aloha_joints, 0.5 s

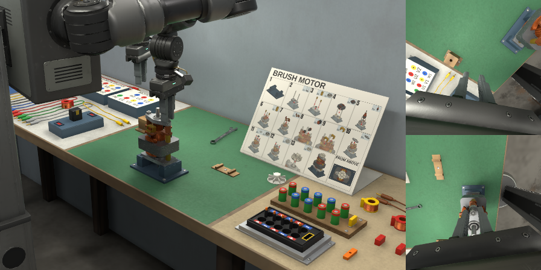R joints 97 10 -112 123 -69 -5 91, 383 -88 1072, 0 0 -100, -94 -35 0, 21. L joints 110 21 -126 117 -57 4 -59, 460 179 1103, 0 0 -100, -87 -50 0, 22. Torso joints 923. Base. Camera -483 -1360 1678, 57 72 -40, 79 -61 1
[1.912, 0.374, -2.192, 2.038, -0.997, 0.078, -1.038, 0.20, 1.694, 0.170, -1.948, 2.151, -1.206, -0.087, 1.583, 0.19, 0.923, 0.000, 0.000, 0.000]

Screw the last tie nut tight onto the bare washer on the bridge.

[1.912, 0.375, -2.192, 2.038, -0.996, 0.078, -1.038, 0.20, 1.734, 0.151, -2.001, 2.153, -1.146, -0.077, 0.382, 0.19, 0.923, 0.000, 0.000, 0.000]
